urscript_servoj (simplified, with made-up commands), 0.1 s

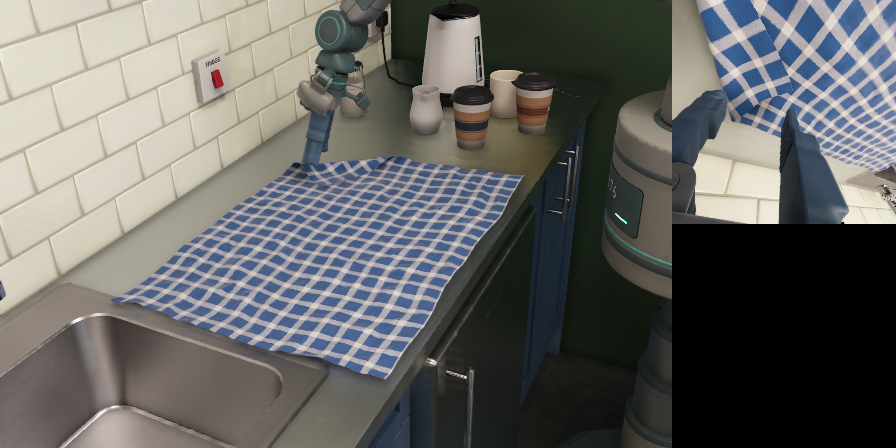R joints 22 55 82 25 31 -31, 698 -211 972, 29 12 -95, 17 97 17, 67. Torso joints 334. Camera 649 1140 1564, 1 -88 -48, -100 2 -5
servoj([0.3831, 0.9619, 1.4384, 0.4331, 0.5466, -0.5343])
rq_move(65)
set_torso([0.334])

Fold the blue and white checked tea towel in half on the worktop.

servoj([0.3705, 0.9714, 1.4690, 0.4539, 0.5034, -0.5316])
